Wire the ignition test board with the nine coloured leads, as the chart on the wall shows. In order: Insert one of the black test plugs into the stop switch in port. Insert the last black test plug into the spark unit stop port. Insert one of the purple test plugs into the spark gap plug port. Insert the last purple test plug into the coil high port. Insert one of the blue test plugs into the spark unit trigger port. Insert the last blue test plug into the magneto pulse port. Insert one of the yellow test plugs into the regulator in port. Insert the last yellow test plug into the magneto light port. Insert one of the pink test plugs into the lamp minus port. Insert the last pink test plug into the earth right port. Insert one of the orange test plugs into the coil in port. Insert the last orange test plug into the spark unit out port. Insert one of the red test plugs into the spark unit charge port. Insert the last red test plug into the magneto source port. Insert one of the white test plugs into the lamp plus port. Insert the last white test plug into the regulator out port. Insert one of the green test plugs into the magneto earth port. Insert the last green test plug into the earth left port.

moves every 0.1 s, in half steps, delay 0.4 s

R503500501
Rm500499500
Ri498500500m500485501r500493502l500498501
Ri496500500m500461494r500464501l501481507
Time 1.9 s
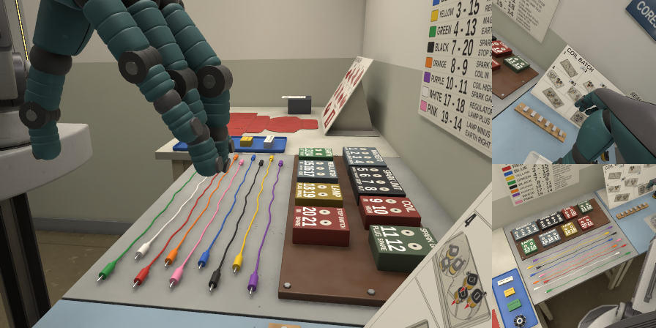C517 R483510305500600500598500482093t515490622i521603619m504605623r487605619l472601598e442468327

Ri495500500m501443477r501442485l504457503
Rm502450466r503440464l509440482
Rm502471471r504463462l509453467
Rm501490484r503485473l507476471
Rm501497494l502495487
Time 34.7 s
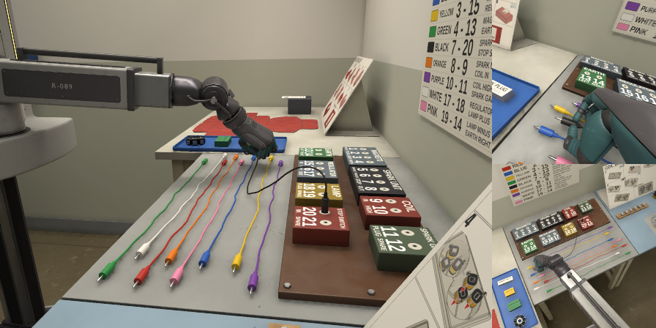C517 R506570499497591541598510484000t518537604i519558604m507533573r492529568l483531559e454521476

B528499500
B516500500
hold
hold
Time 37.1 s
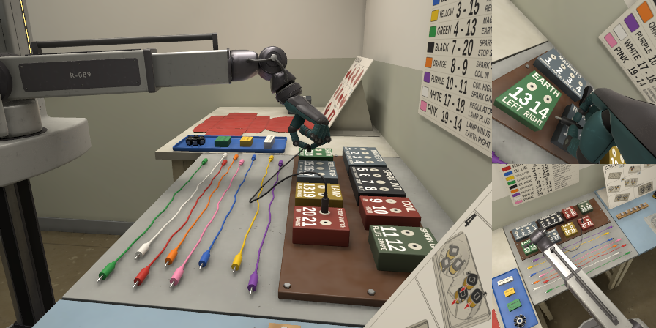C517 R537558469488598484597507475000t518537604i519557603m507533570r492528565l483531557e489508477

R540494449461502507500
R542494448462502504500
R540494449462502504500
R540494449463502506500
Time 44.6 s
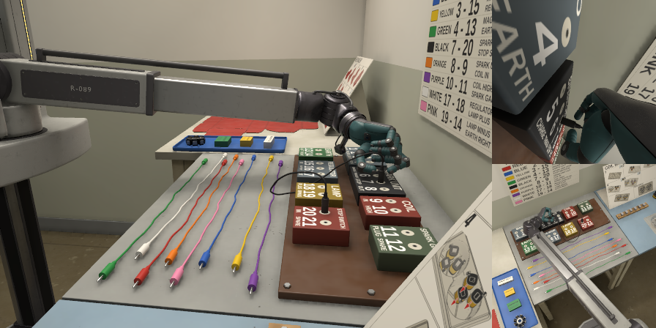C517 R567557429475545414595495469004t517531604i518565605m507535583r492530572l482531565e527531477

R499470498r500500502l500501502
R499490498
hold
Rl500500502
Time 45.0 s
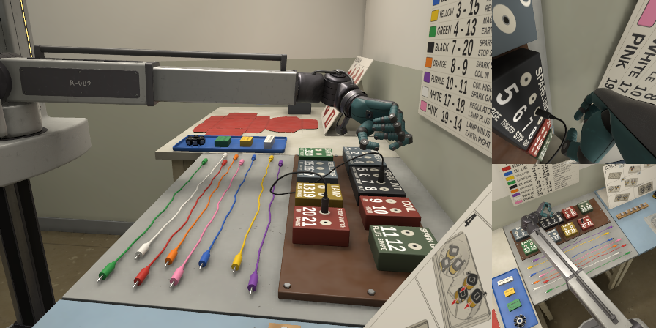C517 R567545429475545415595495469003t517532604i518564605m506535586r491531576l482532568e527520477

B500499500
B497492500
B491480500
R497498493l501500500 B485468500
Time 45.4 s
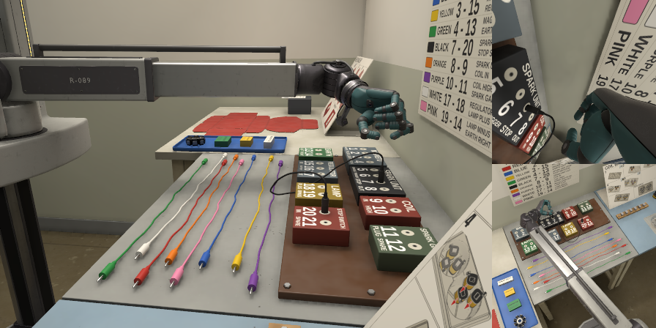C517 R567540429475545414595495469004t517532604i518564605m506536587r491531578l482533569e527516477

B480459499
B478455499
B479455500
B482459500
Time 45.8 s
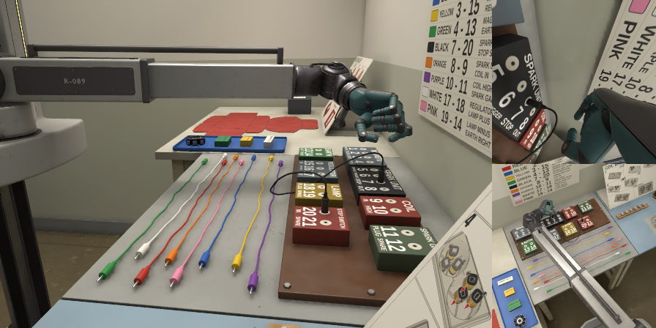C517 R564541424474545414595495469004t517532604i518564605m506536587r491531579l481532571e525516473

B486469500
B492483500
hold
hold
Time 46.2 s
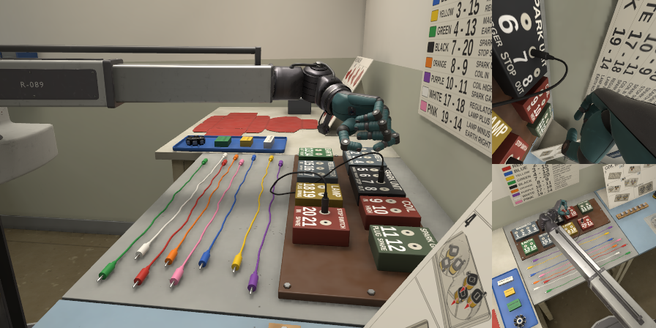C517 R550540406475545415595494469004t517532604i518564605m506536587r491531579l482532570e512516456

hold
hold
hold
hold
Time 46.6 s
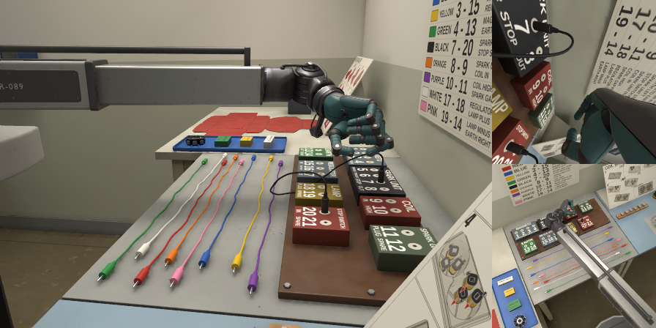C517 R547541401475545415595495469004t517532604i518564605m506536587r491531579l482532570e507516448

hold
R481500482502494499500
R461500463502488499500
R441498448504484500500
R432498439504482500500
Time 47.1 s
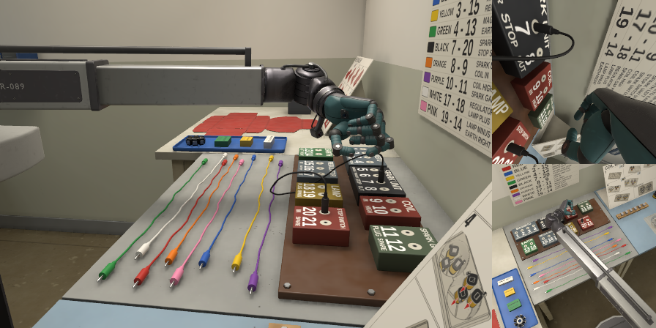C517 R547541401475545415595495469004t517532604i518564605m506536587r491531579l482532570e507516448

R425502433506480499500
R422508430506478499500
R423516432506478499500
R423526434506478499500
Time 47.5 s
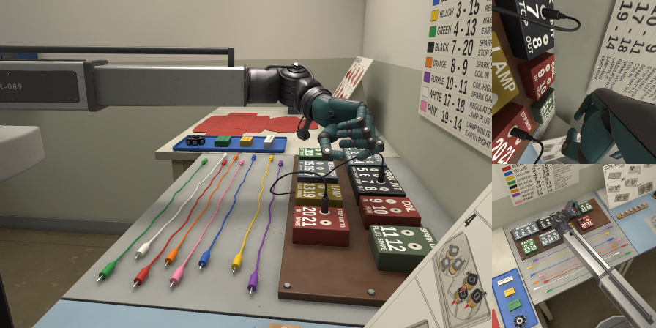C517 R540541394481546414597495476004t517532604i518564605m506536587r491531579l482532570e496516441

R425532433506478499500
R425534433504478500500
R430538438504480500500
R437546443506482499500
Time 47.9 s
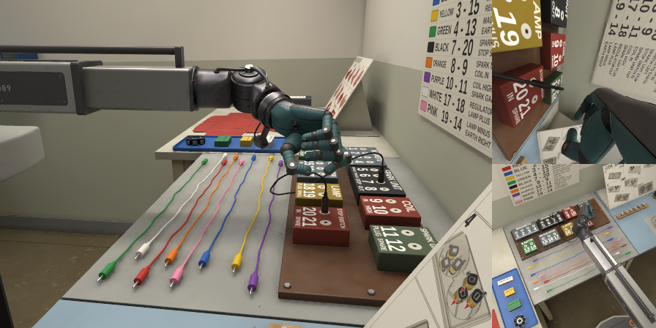C517 R524543380495550414600496492004t517532604i518564605m506536587r491531579l482532570e473516425

R458554460504488500500
R479560479503494501500
R492556493
R499546498
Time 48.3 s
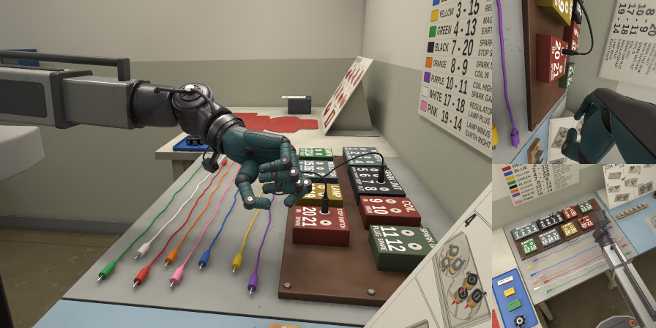C517 R508551366510553416600496509004t517532604i518564605m506536587r491531579l482532570e451521409

R500526500
hold
hold
R502500499
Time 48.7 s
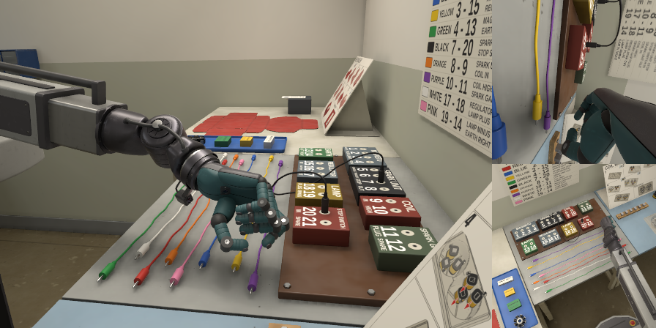C517 R502563360515555418599495515004t517532604i518564605m506536587r491531579l482532570e444530402

R502502499
R499510498502504499500
R497518497503508501500
R496528500503508501500
R497532499503506501500
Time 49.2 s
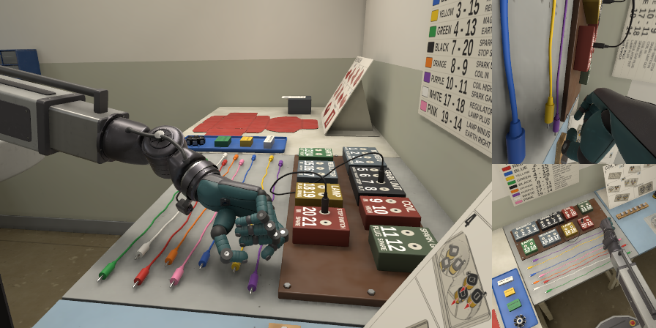C517 R502566360515555418599495515004t517532604i518564605m506536587r491531579l482532570e444533402

R499528498
R499522498500502500500
R500512500
hold
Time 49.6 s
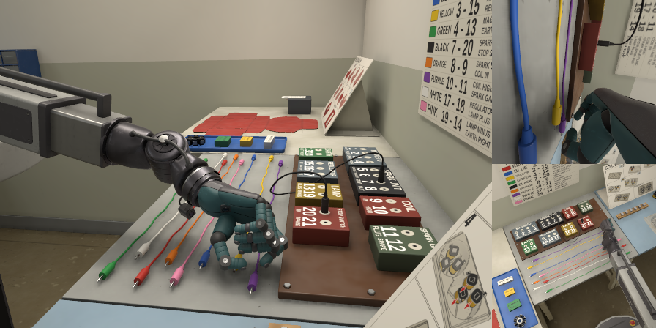C517 R501570360511556418599495510004t517532604i518564605m506536587r491531579l482532570e445535403

hold
R501504497t502500500
R501506497
hold
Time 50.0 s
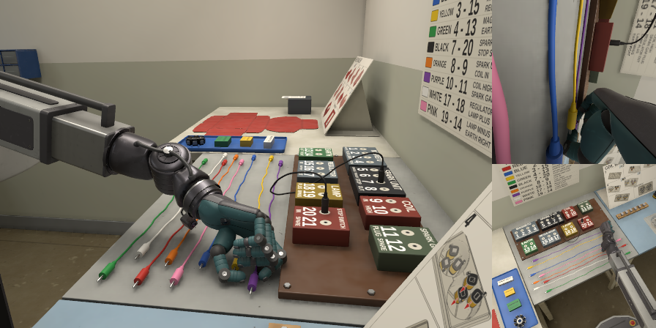C517 R501574360510556418600495508003t516532604i518564605m506536587r491531579l482532570e445539403

Rt503499501
hold
hold
Rt502503501i501496499
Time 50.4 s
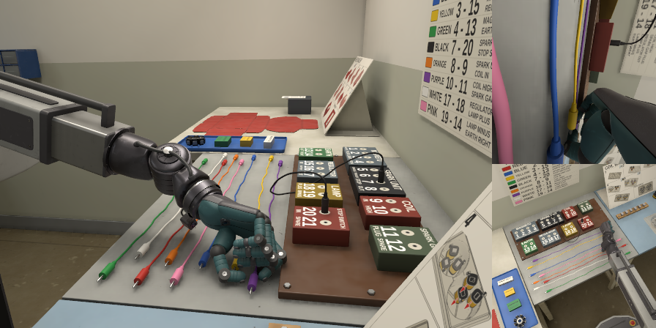C517 R501574360510556418600495509003t516532603i518564605m506536587r491531579l482532570e445539403

Rt502504501i501495499
hold
Rt502503500i501495499
Ri501495499
hold
Rt501499499i500498499r500500499
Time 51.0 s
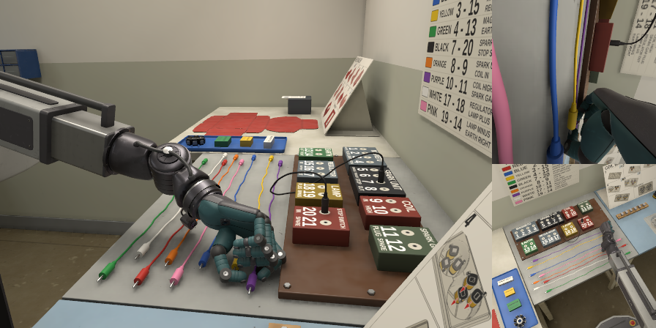C517 R501574360510557418600495508000t516534604i518562605m506536587r491531579l482532570e445539403

Rt502501498i501496497m500499498r500500497l501500499
Rt502504497i501494496m500498496r500499496l501499496
Rm500498496r500499496l502499496
R502502499t501505498i501494497m500498496r500499496l502499496
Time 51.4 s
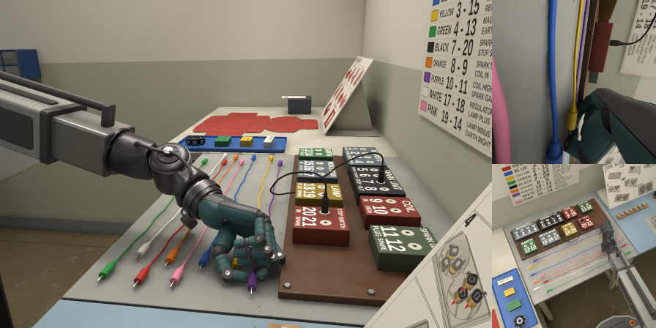C517 R501574360510557418600495509000t516535604i519560605m506536587r491531579l482532570e445539403

R502494499i501494498m500498496r500499496l502499496
R502486499t502506498m500499496r500499496l501499496
R501480497t501504498i501497499m500499496r500499496l501499496
R501476497t500502499i500498500m500499496r500499496l500500498
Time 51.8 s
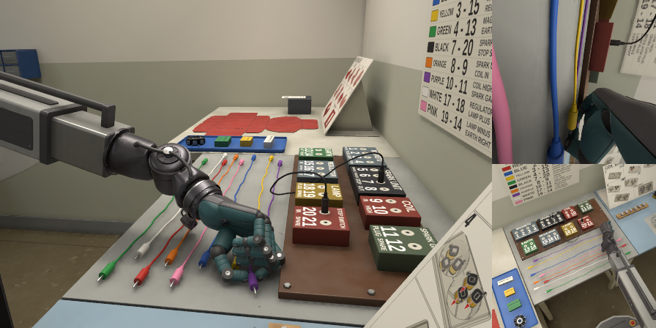C517 R501574360510557418600495508000t517536603i519559603m506534583r491530575l483531566e445539403

R499474498r500499496l500501499
R500480500m500500498r500500497
R502490499t500502498m500501499l500501501
hold
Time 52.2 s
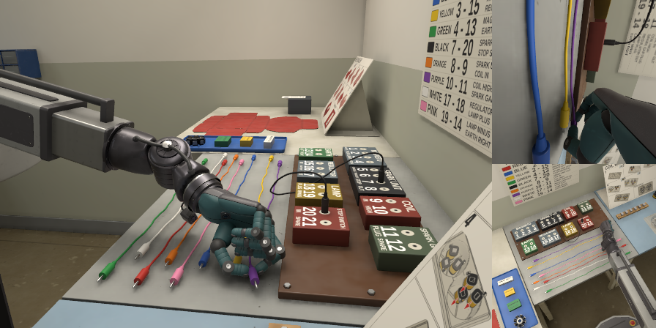C517 R501571360510557418600495508000t518536604i519558604m506533578r492529571l484530561e445537403

hold
hold
R512498501508502498500
R523494503518506496500m500500501l500500502
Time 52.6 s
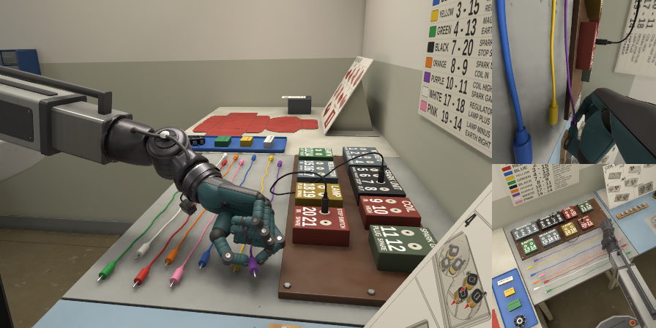C517 R501567360510557418600495508000t517536604i519559605m506532576r492529569l483531560e445533403

R535490504526508495500
R540486506531508495500
R545484508534508493500m500501501r500501500l501500502
R548484509536510492500
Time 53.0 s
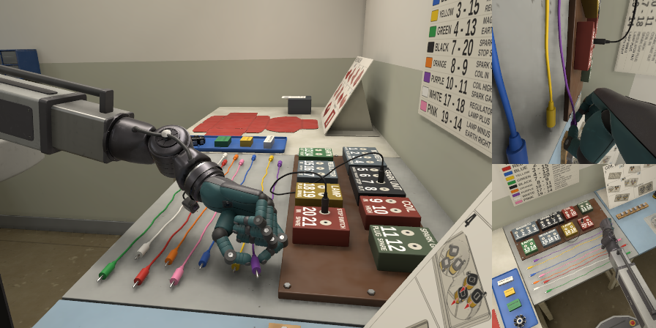C517 R503567360509560420600494507000t517537604i519559605m507533575r492529569l483531560e446533403

R548486509537510494500m500500501
R548486509537510494500m500500501
R547486507536508492500
R547486507536508492500
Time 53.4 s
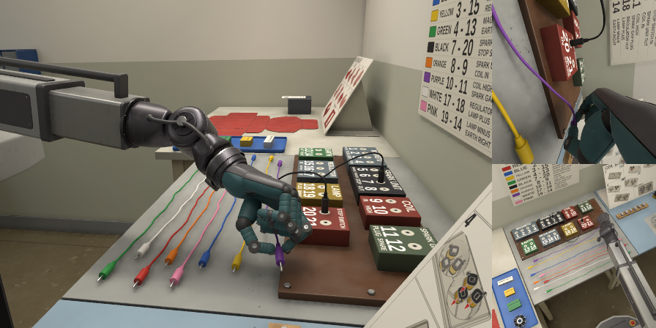C517 R512565363507577436599489498000t517537604i519559605m507533576r492529570l483531562e455526400

R545486508536510492500i501497498
R545486508536510492500
R545486508536510492500
R545486508536510492500
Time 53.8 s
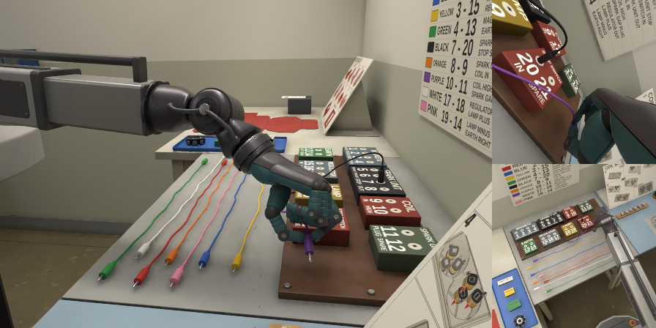C517 R522562366507591459598487488000t517536604i519559605m507533577r492530570l483531562e465519394

R548486509536510492500t500501499i500498499
R548488509536508492500i500497499
R545488508536508492500t500502498m500500499r500500498
R545486508537510494500t500503498i501496498m500500498r500500497l501500499
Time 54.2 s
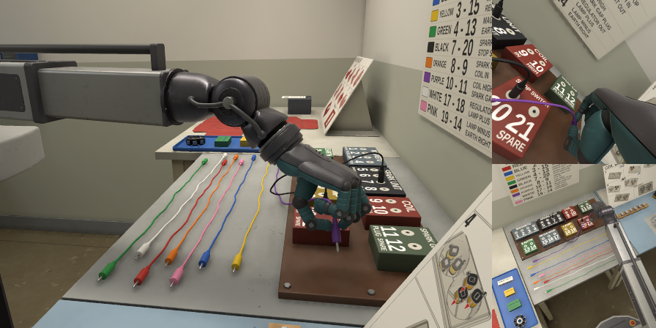C517 R532560369509598484596487477000t517537604i519559604m507533577r492530570l483531562e474514388

R545488508536510492500t500502498m500500497r500500496
R545490508536510492500i500497498m500500499r500500497
R546490510536510492500l500500501
R545490508534510493500t500503498l500500501
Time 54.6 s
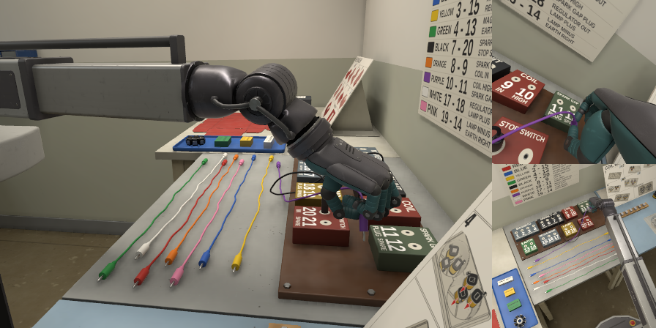C517 R542557372514598511594490467000t517537604i519559604m507533577r492530570l483531562e483512382

R539494508532508494500i501496498m500499498r499500497l500500499
R532498507528506494500t500504497i501495498m500499497r499500496l501500498
R522508505518506496500t500502498i500497499
R512516501510504498500i500498499m500500499r500500498l501500501
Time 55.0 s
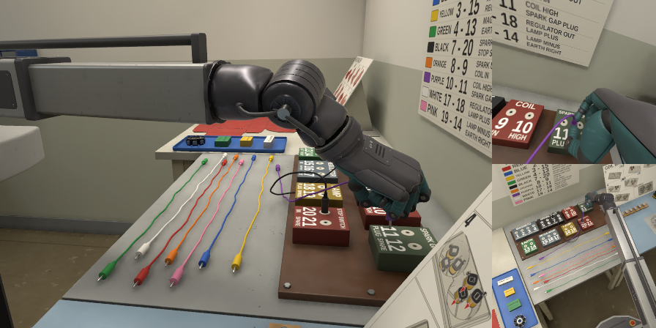C517 R553554376520591535591496458000t517537603i519559604m507533575r492530568l483531561e491512376

R504512500m500501502r500500501l501500503
Rm500501504r500500502
Rt501501499l501501504
Rm500500503r499500501
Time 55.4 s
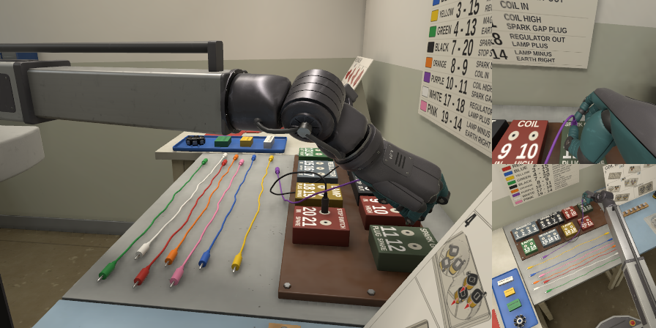C517 R559554378524583549589502454000t517537603i519559604m507532573r492530566l483531558e497514372

R502500499
R504502500503500501500
R504506500505500502500
R502510499505500502500
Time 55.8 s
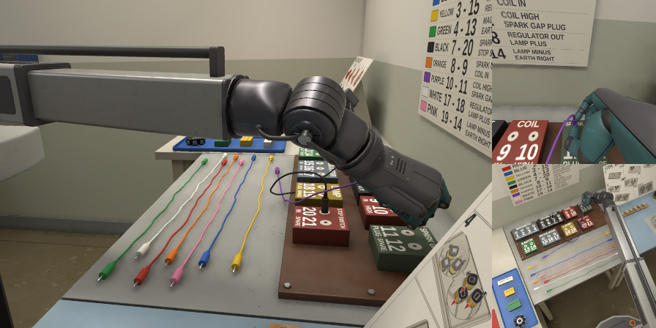C517 R559555378525583550589502454000t517537603i519559604m507533576r492530569l483531561e497516372

R499510498
R499510498
R500510500
R500506500
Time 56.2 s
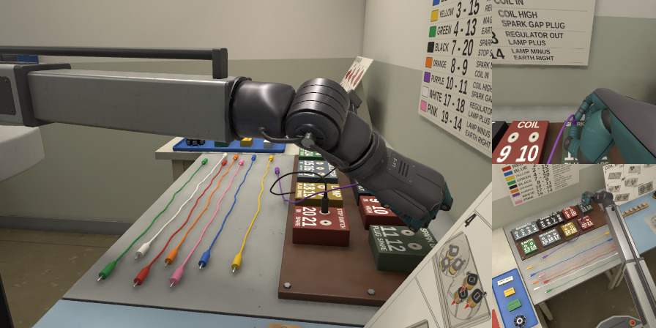C517 R560556378524582552589503454000t517537603i519559604m507533577r492530570l483531562e498517371

hold
hold
hold
R502502499503500501500t500504497i501495498
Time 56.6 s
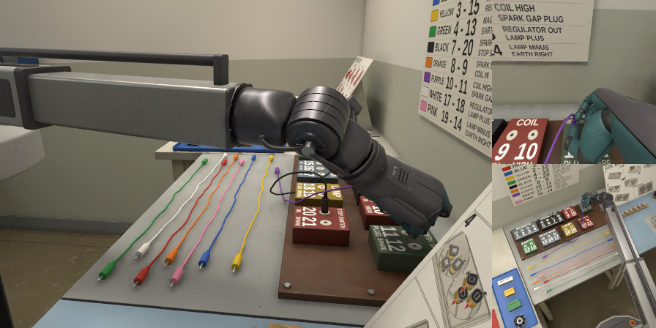C517 R560558378524582553589504454000t518537603i519559604m507533577r492530570l483531562e498519371

R503502497t500507495i502492496m500500499r500500498l501500500
R503502497503500501500t500510494i502490494m500500497r500500496l501500498
R501502497t500512493i502488493m500499496l501500497
R501504497t501514491i502486492m500499496r500500496l501500497
R501508497t502516489i503485490m500500496r500500496
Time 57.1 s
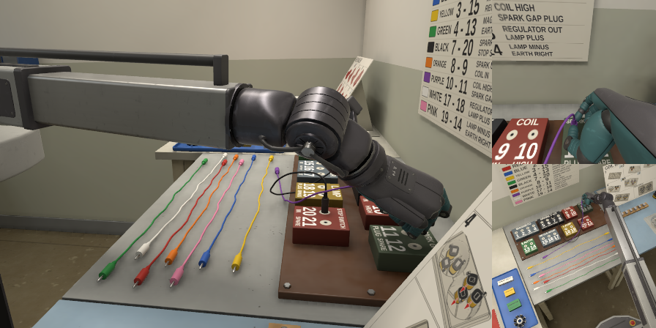C517 R560558378524581553589504454000t518537603i519559604m507533577r492530570l483531562e498519370

R504512498t502518487i503484488l501500499
R504514498t502520486i503482487m500500498
Rt501520485i504483488l501500499
hold
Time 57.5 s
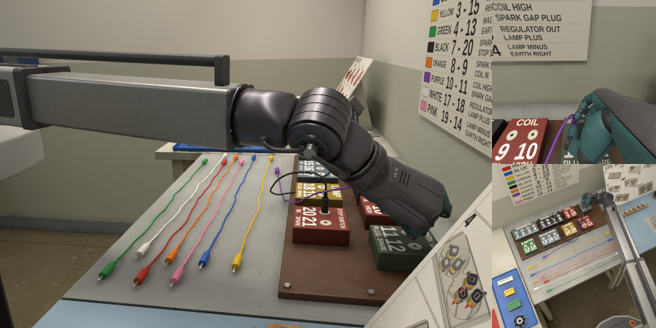C517 R560559378523581554589506454000t518537603i520558604m507532573r492530567l483531559e499519370

Rr500499498
hold
R504508498
R503512497502500499500
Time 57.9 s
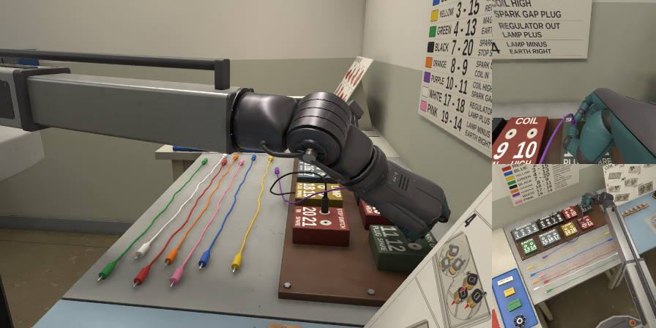C517 R560560378523581554588506454000t519537604i519557603m507532570r492529565l483531557e499520370

R503516497504500500500
R505518496
R504520498
R504520498t500520483i503485490
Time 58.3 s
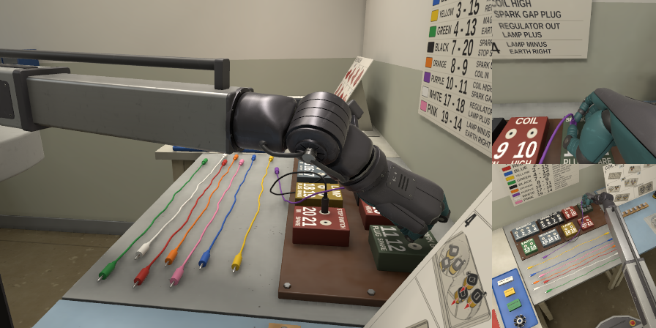C517 R560560378523581554588506454000t519537604i519557603m507532570r492529564l483531556e499520370

hold
hold
R502508499i502486492
R502504499t499518485i502488493
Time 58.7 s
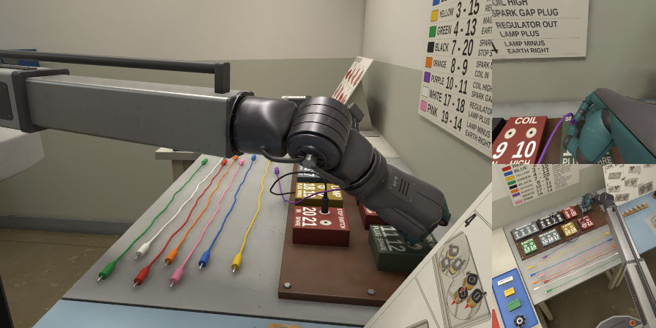C517 R560561377523580556588506454000t519537604i519556602m507532570r492529564l483531556e499522369

R502500499t499516486i502489494
R502496499t498515486i501490495
R502496499t499515487
Rt499514487
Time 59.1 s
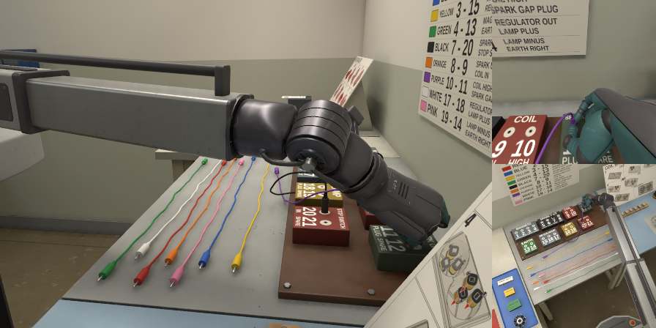C517 R560562377523580556588507454000t520537605i520557602m507532570r492529564l483531556e499522369

Ri499490494
Rt501513488
Rt502512489
hold
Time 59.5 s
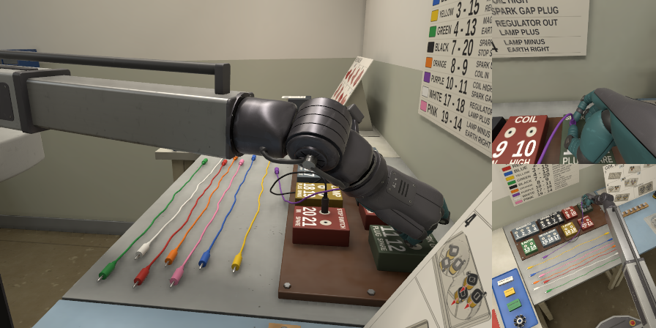C517 R559561378523580556588507454000t517538604i522558604m507532570r492529564l483531556e498521369

Rt502509492i501491495l500500501
R501500497t500503498i500497499l500500501
R499502498t499500500i500501500r500500501l501500500
Rt500499500r500500501l501500500
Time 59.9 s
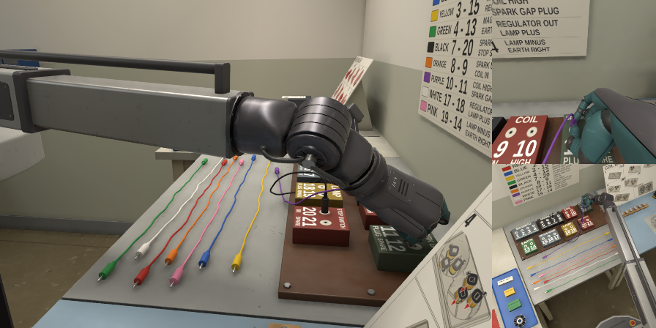C517 R559561378523580556588507454000t515538604i520559605m507532570r492529564l483531556e498521369

R500502500i500501500r500500499
Rt500499500i500501500r500500499
Rt500496500i500503501
Rt500492501i499507501m500501505r500500503l500500502
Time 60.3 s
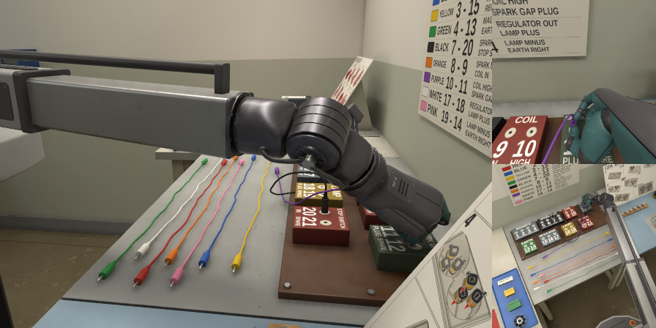C517 R559561377523580556588507454000t515537604i520560605m507532570r492529564l483531556e498521369

Rt502493501i499505500m500502510r499499505l500501508
Rt502497500i499502499m500502511r499501509l500500507
R497488497m499502510r499501506l500501509
R492466493m499502507r500501504l500501506
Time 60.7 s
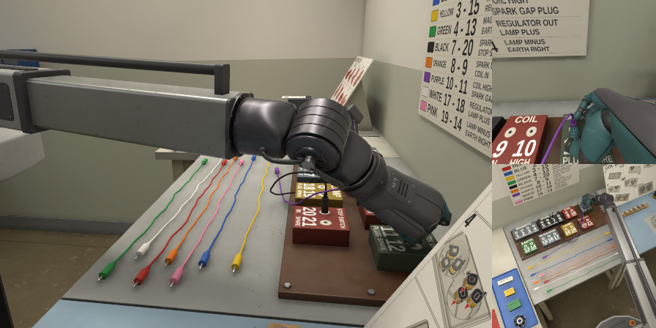C517 R559561378523580556588507454000t515535604i520562606m507532570r493528564l483530556e498522369

R490442493i499500500r500501503l500501505
R493424499r500501503
R491428519498496501500m500501501
R482446548496490502500r499501502l500501502
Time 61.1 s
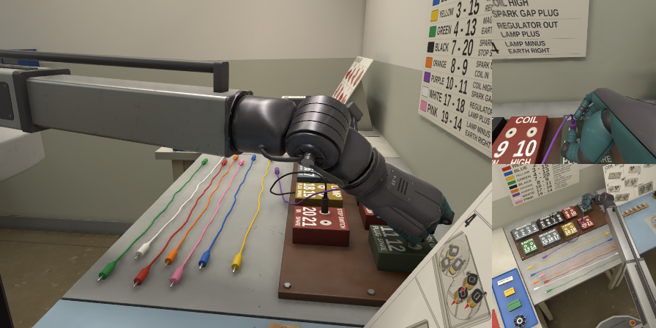C517 R559560377523580556588507454006t517530604i519566605m506535583r492529573l482531565e498521369

R473472572496488500500l500501502
R467494587495486498500
R466508595493484499500
R466518593494484501500
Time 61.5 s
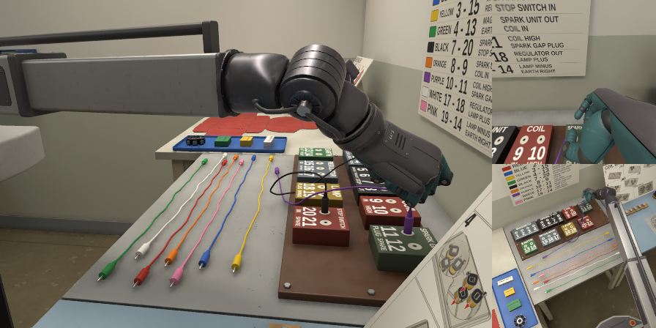C517 R557545380522580555589506455006t517530604i518566605m506536586r492530577l482531569e496508370

R466524593496484500500
R466526595496484500500
R466526593494484501500
R466528593494484501500
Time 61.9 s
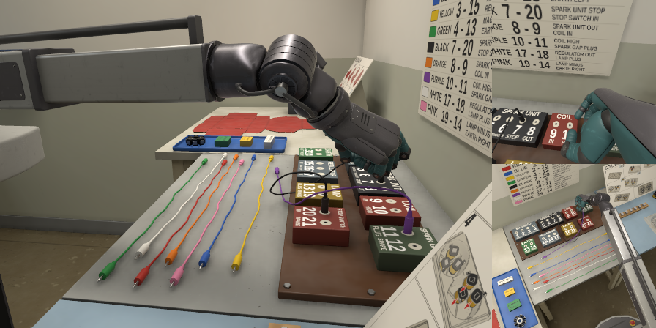C517 R549544399517583553594503465006t517530604i518566605m506536586r491531578l482532570e490505384

R467528590496484500500
R467528592496484500500
R467526590496484500500
R466526593494484501500
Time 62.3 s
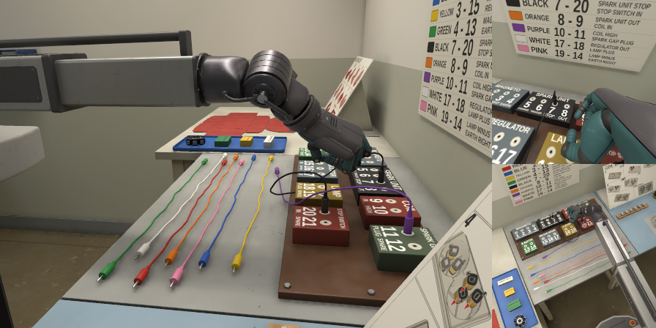C517 R541550419511585551597502476006t517530604i518566605m506536586r491531578l482532570e483510401

R465526591494486501500
R466528593496484500500
R467526590496484500500
R467526590493484499500
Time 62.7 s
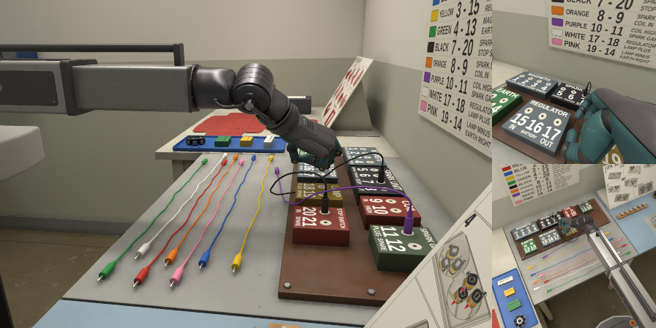C517 R533556439506588548599500487006t517530604i518566605m506536586r491531578l482532570e477514416

R468524583496486500500
R472524572496488500500
R478520558496490500500
R483516545498492501500
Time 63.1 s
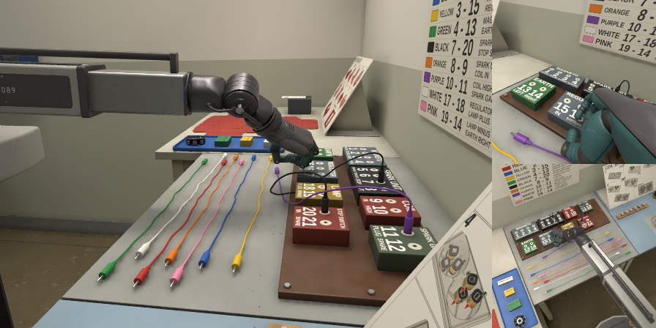C517 R525562460501590544600500499006t517530604i518566605m506536586r491531578l482532570e472518433

R488512527500494500500
hold
R500500500
hold
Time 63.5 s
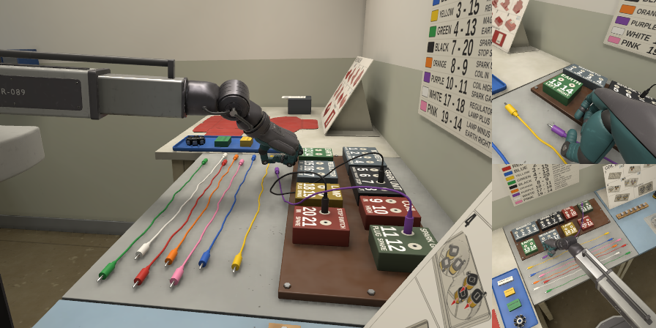C517 R518568475498592540600499507006t517530604i518566605m506536586r491531578l482532570e467522446

hold
R501520497498500501500
R501538497496500500500
R502542499
R502532499
